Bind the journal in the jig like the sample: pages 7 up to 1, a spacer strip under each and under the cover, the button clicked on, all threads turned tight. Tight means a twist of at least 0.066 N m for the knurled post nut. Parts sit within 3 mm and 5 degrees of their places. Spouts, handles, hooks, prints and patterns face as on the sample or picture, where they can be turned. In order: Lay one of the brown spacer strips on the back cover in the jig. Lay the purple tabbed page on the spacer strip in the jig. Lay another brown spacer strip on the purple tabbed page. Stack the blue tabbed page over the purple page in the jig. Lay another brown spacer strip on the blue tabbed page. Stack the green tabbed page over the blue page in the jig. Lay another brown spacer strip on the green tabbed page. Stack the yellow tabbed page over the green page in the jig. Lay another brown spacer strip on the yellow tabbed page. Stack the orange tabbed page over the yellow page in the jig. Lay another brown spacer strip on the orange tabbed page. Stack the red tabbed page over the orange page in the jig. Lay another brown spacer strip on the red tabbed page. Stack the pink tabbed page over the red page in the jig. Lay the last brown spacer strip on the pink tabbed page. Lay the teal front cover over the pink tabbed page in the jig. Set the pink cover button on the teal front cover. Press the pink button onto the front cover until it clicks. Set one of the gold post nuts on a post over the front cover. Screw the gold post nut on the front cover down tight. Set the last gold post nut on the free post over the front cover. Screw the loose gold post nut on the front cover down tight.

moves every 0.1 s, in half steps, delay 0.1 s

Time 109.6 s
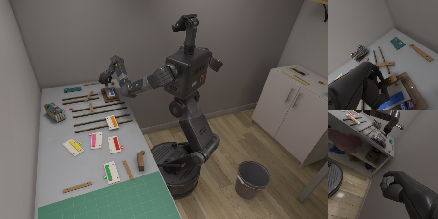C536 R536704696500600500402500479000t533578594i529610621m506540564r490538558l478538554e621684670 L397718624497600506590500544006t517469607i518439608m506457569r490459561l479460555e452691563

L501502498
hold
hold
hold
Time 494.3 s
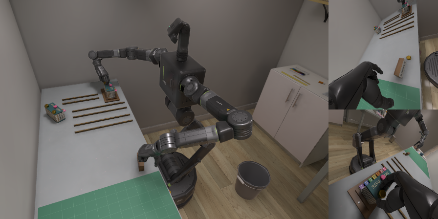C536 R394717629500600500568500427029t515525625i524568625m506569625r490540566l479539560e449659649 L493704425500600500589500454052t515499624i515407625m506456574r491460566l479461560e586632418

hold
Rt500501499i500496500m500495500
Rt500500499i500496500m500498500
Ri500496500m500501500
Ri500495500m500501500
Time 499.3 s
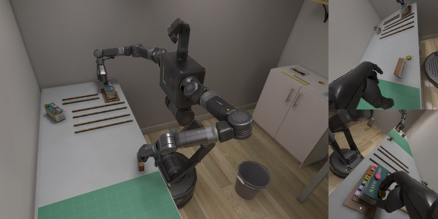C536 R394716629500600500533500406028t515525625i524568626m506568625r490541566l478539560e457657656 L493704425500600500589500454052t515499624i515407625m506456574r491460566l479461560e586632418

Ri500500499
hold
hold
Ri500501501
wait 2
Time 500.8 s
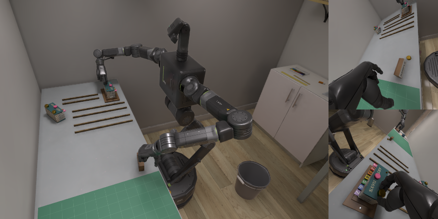C536 R394717629501600500533500406017t515532623i524563624m506564624r490541562l479540556e456657656 L493704425500600500589500454052t515499624i515407625m506456574r491460566l479461560e586632418

Rt503531487i497485495m499484493r500500497l500500498
R498498499500504500500l500500498
R498498499500512500500t503529488r500501497l500500498
R500498500500524500500t503526489i499487495m500486494r500501497l500501498
R501498498500538500500t503524491i499488496m501487495l500501498
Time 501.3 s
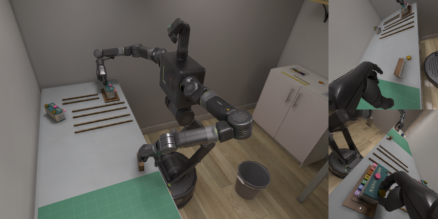C536 R394717629501600500528500404016t514532624i523563625m505564625r490541559l479540554e458656658 L493704425500600500589500454052t515499624i515407625m506456574r491460566l479461560e586632418

R500498500500540500500t504522492i499490497m501488495r500501498l500501498
R500498500500534500500t505521493i498491497r500501498l500501498
R500498500500520500500t506519494i498492498m499489496
Rt508518495i498493498r500501499
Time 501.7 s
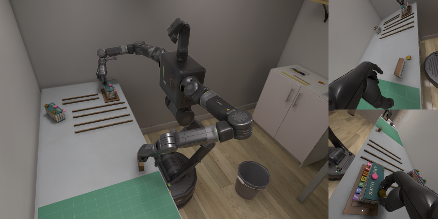C536 R394717629501600500504500400017t510532623i524562625m507565625r490542556l478541551e463652662 L493704425500600500589500454052t515499624i515407625m506456574r491460566l479461560e586632418

Rt508517495
Rt509515495i498494498
Rt509514496m500490496
Rt507511497i499496498m500493497
Rt502504499i500498499m500498499
Rt499500500i500501500m500501500
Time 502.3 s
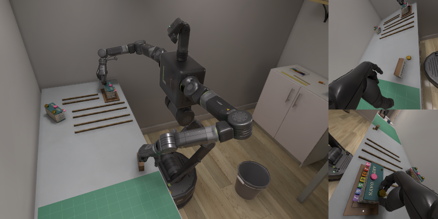C536 R394717629501600501503501400018t511532624i525563625m506565625r490543556l478542551e463652662 L493704425500600500589500454052t515499624i515407625m506456574r491460566l479461560e586632418

Rt499499500m500501500
R498500499500502500500t500498500i500502500m500502500
Rt500498500i500502500m500502500
Rt500497500i500503500m500504500
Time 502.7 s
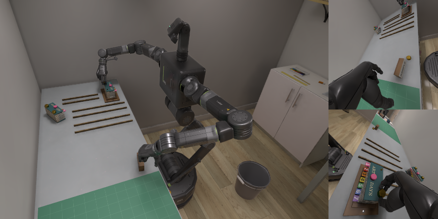C536 R394717629501600500502500400022t510529624i525565625m506567625r490543556l478542551e463652662 L493704425500600500589500454052t515499624i515407625m506456574r491460566l479461560e586632418

hold
Rm500502500
R501498498m500499500
Rm500498500
Rt501499500m500498500r500499501l500499501
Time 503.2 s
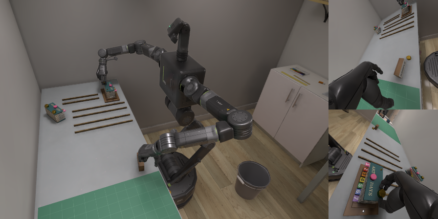C536 R394716629501600500502500400026t510527624i525567625m506569625r490543556l478542551e463652662 L493704425500600500589500454052t515499624i515407625m506456574r491460566l479461560e586632418

Rt503499500i499501500r500499502
Rt504499500r500498506l501498505
Rr500499504l501499504
hold
Rr500500502l501499503
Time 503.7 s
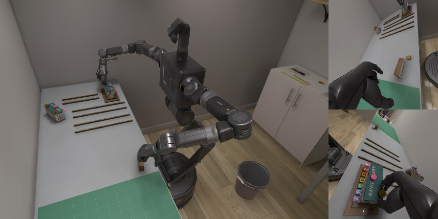C536 R394716629501600500502500400027t514526624i524568625m506568625r490541561l478540555e463652662 L493704425500600500589500454052t515499624i515407625m506456574r491460566l479461560e586632418

R503500499t501500500
R505500498r500500502
R508498497m501500500r500500502l500500502
hold
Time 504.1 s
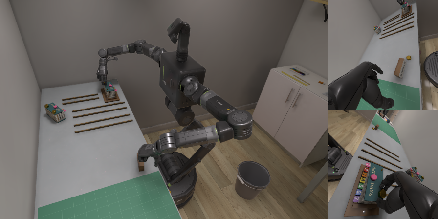C536 R395716629501600500502500400027t515526624i524568625m506568625r490541563l479539558e464651663 L493704425500600500589500454052t515499624i515407625m506456574r491460566l479461560e586632418

R503498499r500500502
hold
hold
Rr500500501
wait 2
Rt500503500i500496500m500495500
hold
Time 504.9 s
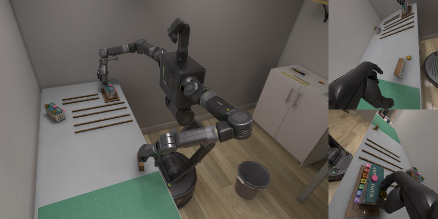C536 R396716629501600500502500400027t515526624i524568625m507568625r490541566l479539559e464651663 L493704425500600500589500454052t515499624i515407625m506456574r491460566l479461560e586632418

Rt500503500i500496500m500495500
Rt500503501i500497501m500501500
Rt500499500i500501500m500499499
Rt501514496i499494498m499492497r500500499l500501499
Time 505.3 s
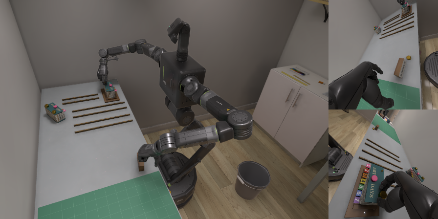C536 R396716629501600500502500400021t515528625i524563626m507566626r490541566l479539559e464651663 L493704425500600500589500454052t515499624i515407625m506456574r491460566l479461560e586632418

Rt503524491i498489496m499485495r500500497l501500497
Rt501517495i499493498m499489496l501500497
Rt501513496r500500497l501500497
Rt500515495m499487495r499500497l500500498
